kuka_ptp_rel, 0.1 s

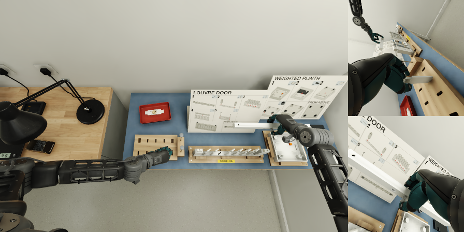R joints 22 50 -31 80 57 -44 -5, 587 -398 1002, 1 0 -100, 96 27 1, 38, tips 15 19 124, 24 73 125, 6 73 125, -10 43 56. L joints 11 51 -74 116 -21 -35 14, 336 112 931, 55 15 -82, -27 96 0, 24, tips 15 -27 124, 23 -66 125, 6 -66 125, -10 -40 67. Torso joints 593. Base. Head 16 67. Camera 216 16 1733, 38 10 -92, 27 -96 0

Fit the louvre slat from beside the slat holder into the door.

R: GRIP(23.6)
L: GRIP(20.2)
L: SET_thumb({thumb_x 0.5, thumb_y -5.0, thumb_z 0.0})
L: SET_index({index_x -1.0, index_y 4.6, index_z 0.0})
L: SET_middle({middle_x -1.0, middle_y 4.7, middle_z 0.1})
